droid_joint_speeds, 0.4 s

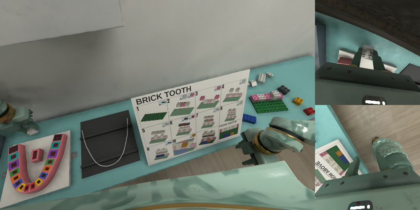R joints 58 86 -107 138 -155 69 -42, 202 -343 71, 1 1 -100, -100 3 -1, 48. L joints 79 63 -112 74 109 -62 46, 442 488 44, 1 1 -100, 29 -96 -1, 30. Torso joints 398. Base. Head -9 57. Camera 116 -10 621, 53 -8 -84, -15 -99 0

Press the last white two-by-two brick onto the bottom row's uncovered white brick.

[0.00, 0.00, 0.00, 0.00, 0.00, 0.00, 0.00, 0.56, 0.43, 0.66, 0.10, 1.05, -0.12, -0.62, 0.05, 1.00, 0.000, 0.000, 0.000, 0.000, 0.00, 0.00]
